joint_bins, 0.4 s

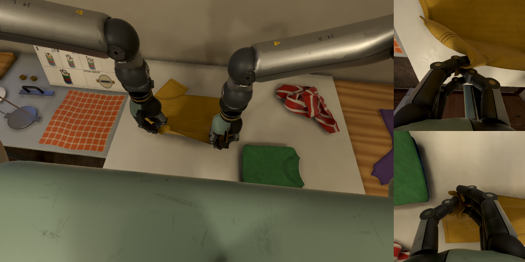R joints 94 21 -111 118 -69 4 96, 358 -60 916, -17 2 -99, 1 100 2, 3, tips 0 -8 142, 23 4 144, 0 13 147, -23 6 144. L joints 105 42 -117 128 -71 5 -98, 379 186 955, -10 -1 -99, -3 -100 1, 0, tips 0 8 141, 23 12 140, 0 -7 149, -23 14 139. Torso joints 790. Base. Head 6 64. Camera 116 7 1495, 43 4 -90, 10 -100 0

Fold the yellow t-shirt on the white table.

126 122 122 155 129 95 158 0 128 128 128 128 128 128 128 128 128 128 128 128 125 134 127 157 127 103 177 0 128 128 128 128 128 128 128 128 128 128 128 128 128 128 128 128 128 128
